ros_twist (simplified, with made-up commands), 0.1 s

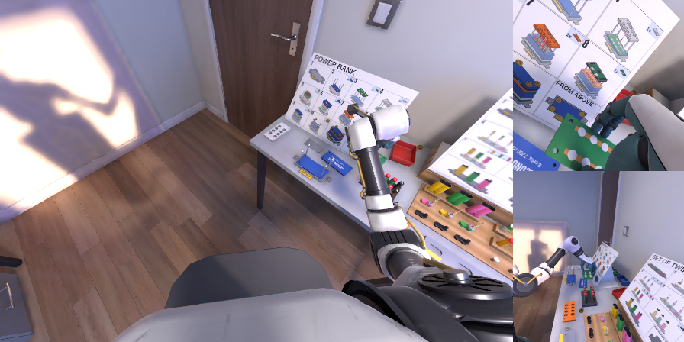R 475 -459 126, 0 -1 -100, 58 -81 1, 41, tips 14 20 124, 23 75 125, 6 77 125, -10 43 56, -22 42 51. Base. Head -6 54. Camera 81 -13 637, 56 -6 -83, -11 -99 0

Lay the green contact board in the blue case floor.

twist: {linear: {x: 0.018, y: 0.220, z: 0.000}, angular: {x: 0.00, y: 0.01, z: 0.08}}
gripper: {position: 0.026}
thumb: {thumb_x: 0.000, thumb_y: 0.000, thumb_z: 0.000}
index: {index_x: 0.000, index_y: 0.000, index_z: 0.000}
middle: {middle_x: 0.000, middle_y: 0.000, middle_z: 0.000}
ring: {ring_x: 0.000, ring_y: 0.000, ring_z: 0.000}
little: {little_x: 0.000, little_y: 0.000, little_z: 0.000}
cmd_vel: {linear: {x: 0.000, y: 0.000}, angular: {z: 0.00}}
head: {pan: 0.00, tilt: 0.00}
